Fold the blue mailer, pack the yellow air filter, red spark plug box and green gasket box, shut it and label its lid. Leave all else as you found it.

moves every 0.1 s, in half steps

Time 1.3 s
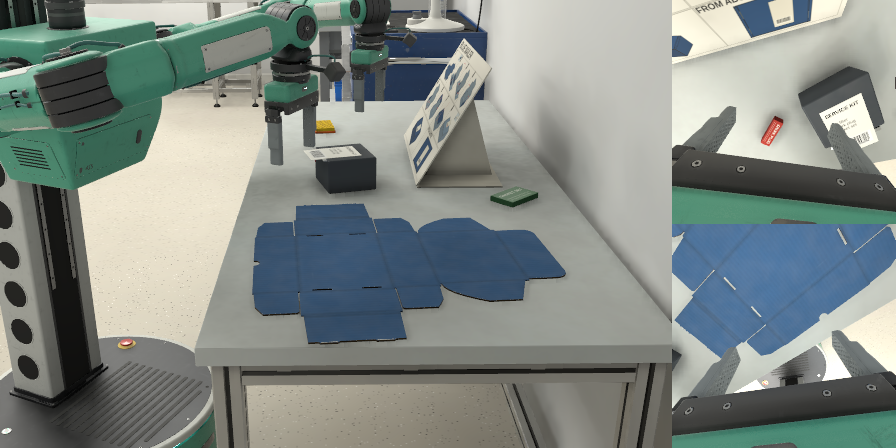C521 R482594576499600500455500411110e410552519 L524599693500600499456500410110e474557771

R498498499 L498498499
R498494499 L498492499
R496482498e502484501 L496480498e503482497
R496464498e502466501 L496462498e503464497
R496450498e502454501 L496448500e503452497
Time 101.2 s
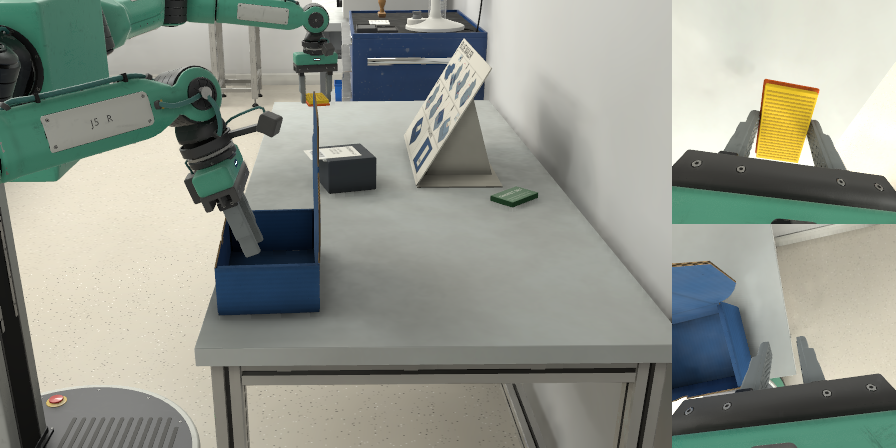C521 R471601490534594499497500400030e380555432 L491613764500600501402500478057e400547753

L473498370499486502500e473506507
L471498369497486501500e483502503
L471498369498486499500
L473498370498486499500
L471498369499486502500
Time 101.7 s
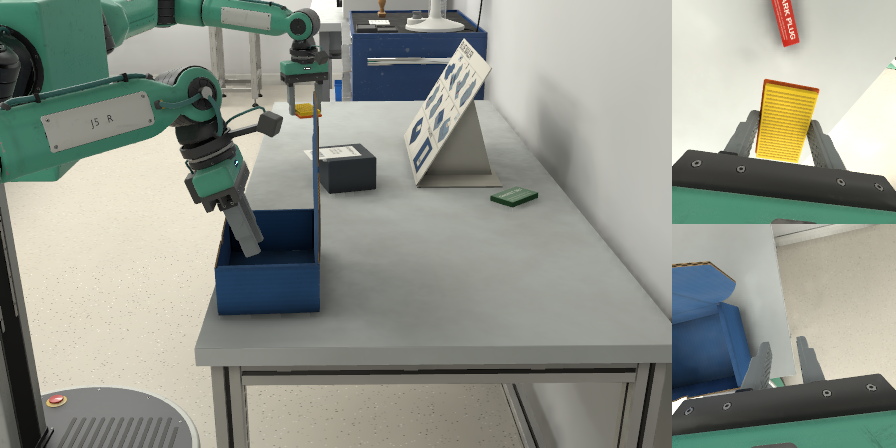C521 R471601490534594499497500400030e381555432 L485613730501600501406501466057e395548754

L471498369499486502500
L471498369497486501500e530490492
L473500370497486501500e540488489
L473498370497486501500e551482484
L471500369499486502500
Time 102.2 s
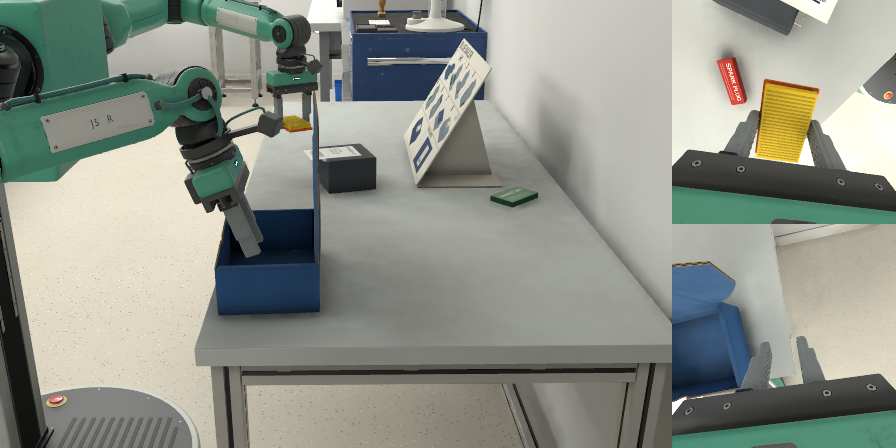C521 R471601490534594499497500400030e381555432 L478612696500600501411500454057e403545752

L473498370500486500500
L471498369498486499500
L472498371497486501500
L471498371497486501500e590480451
L473498370497486501500e598476439
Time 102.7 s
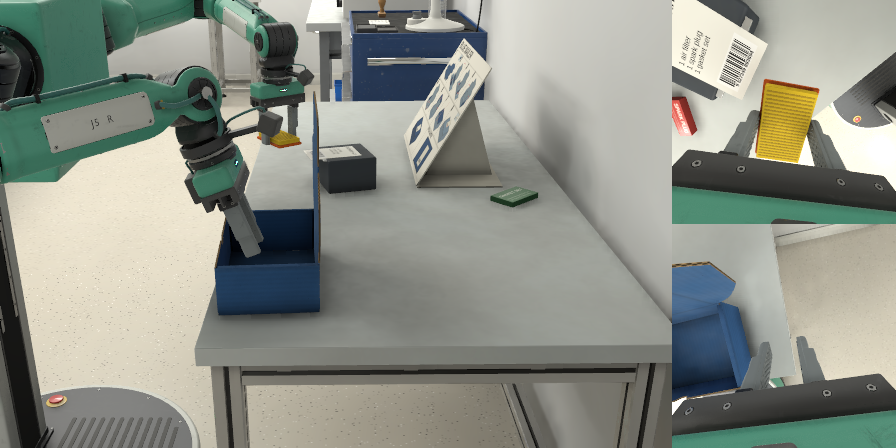C521 R471601490534594499497500400030e381555432 L472612666500600501417501444057e423541743

L473498370500486500500e603480428
L472498371500486500500e602486419
L472498371497486501500e597490412
L472498371497486501500e593488401
L472498373498486499500e588490388
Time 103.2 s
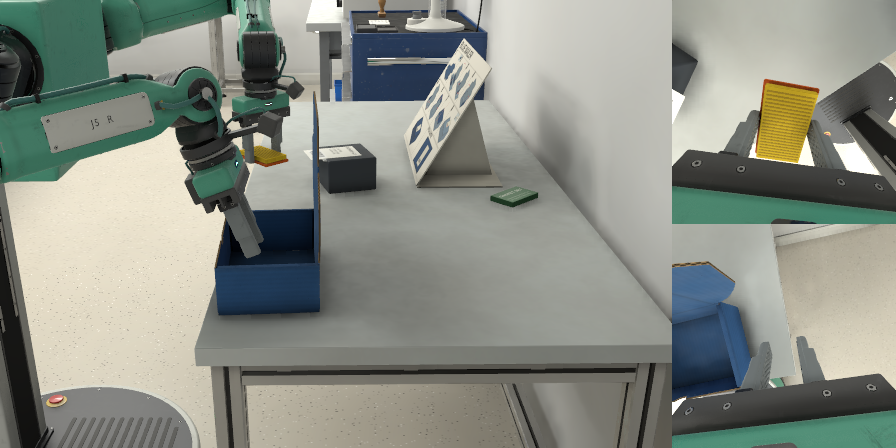C521 R471601490534594499497500400030e380554432 L465612629500600501426500433057e449537721

L474496372498486499500e580494385
L474496372497486501500e572498379
L476496373499484502500e564496373
L487496373500478500500e554500371
L500494373498472499500e541502374
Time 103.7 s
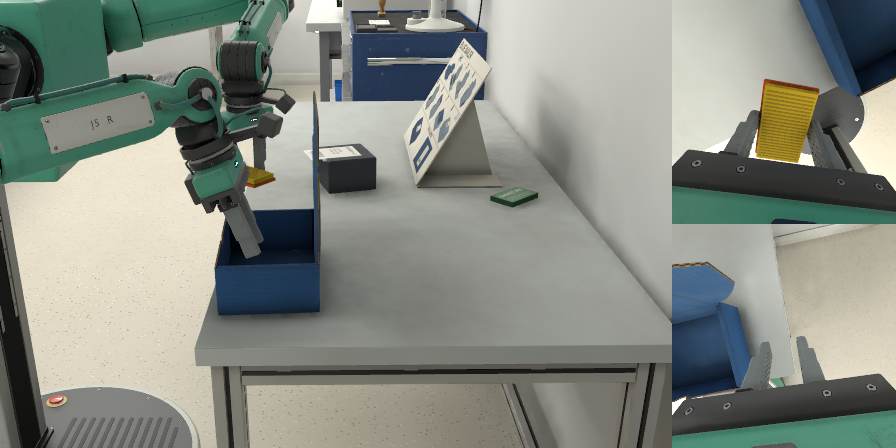C521 R471601490534594499497500400030e380555432 L460611595500600501438501422057e467535688

L513494374498468499500e531502373
L522494374498464499500e522504378
L525492375498460499500e514508377
L527494376498460499500e506508380
L528492374498460499500e498508378
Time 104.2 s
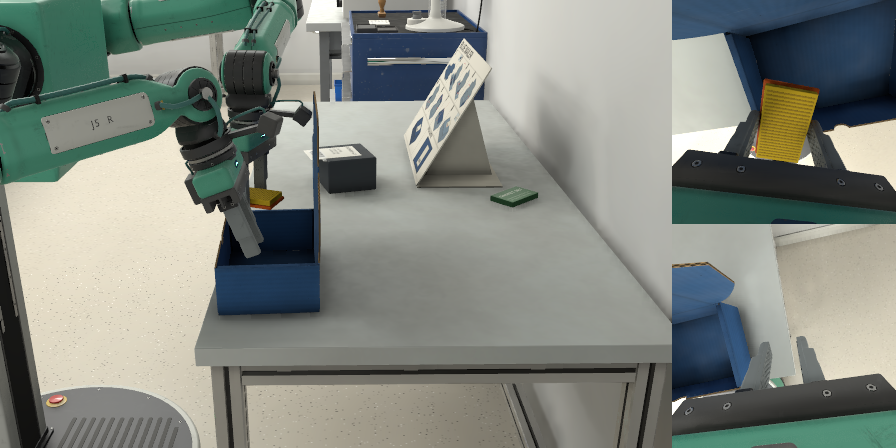C521 R471601490534594499497500400030e381555432 L466610565499600501464500407057e472536655

L528492374498460499500e491510380
L529492377499460497500e483514381
L528494385499462497500e477514386
L523494410498470499500e476514406
L516494439498478499500
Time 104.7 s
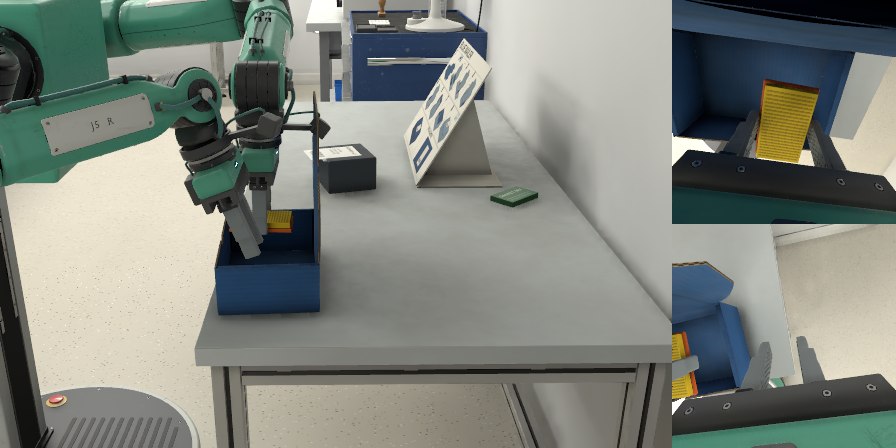C521 R471601490534594499497500400030e381555432 L473609532499600501499501400057e468538625

L510496472
hold
L501498503
hold
hold
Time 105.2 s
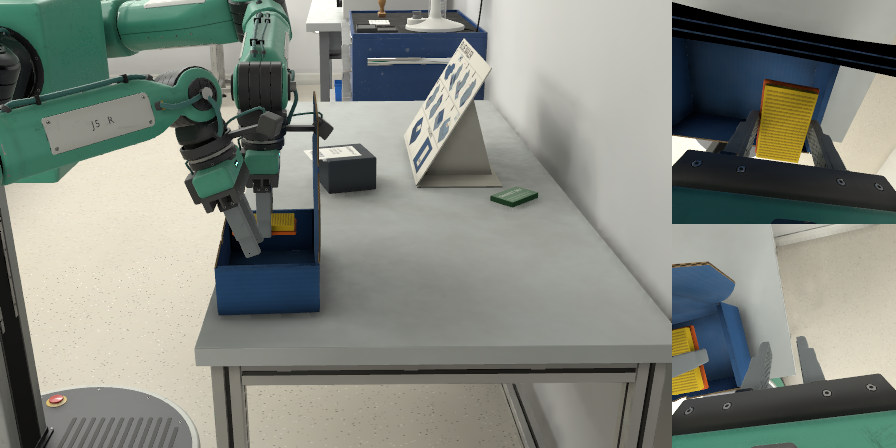C521 R471601490534594499497500400030e381555432 L474608530500600500502500400057e466539622

hold
L498498504
L499498506
hold
hold
hold
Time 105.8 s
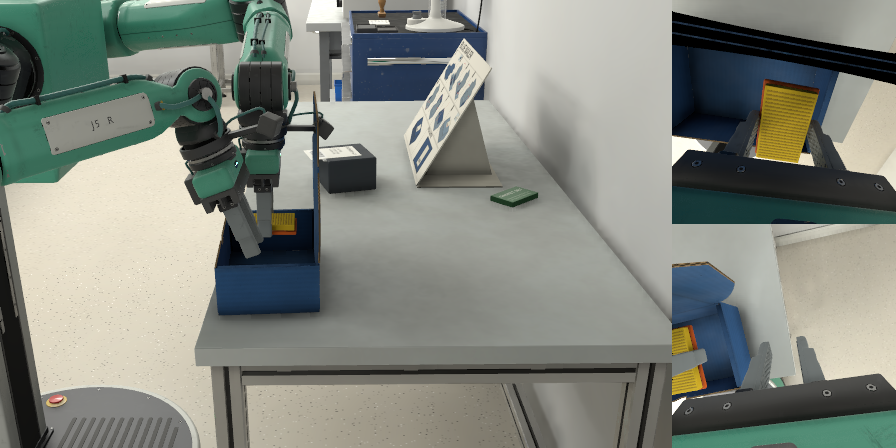C521 R471601490534594499497500400030e381555432 L474608530500600500502500400057e467539622

L502520501
L507546499500498500500
L507566499
L505574498e497540488
L500578500
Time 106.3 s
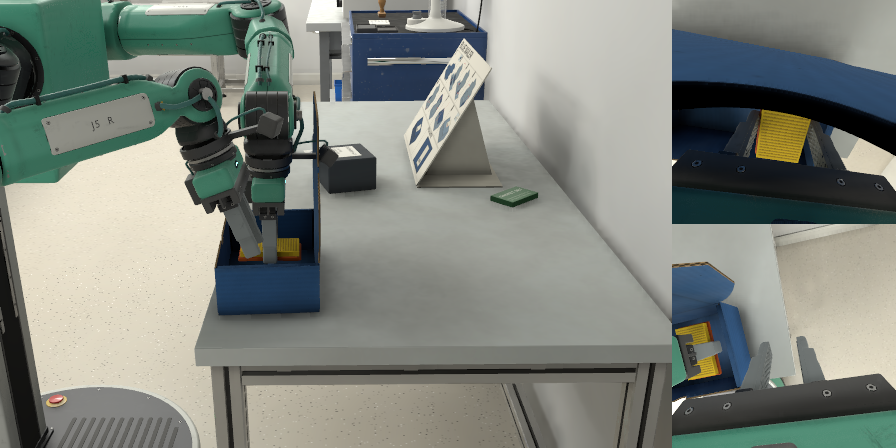C521 R471601490534594499497500400030e381555432 L476621530499600500503500400057e466546620

L499574502
L499558502
L499542502
L497532503
L497526501
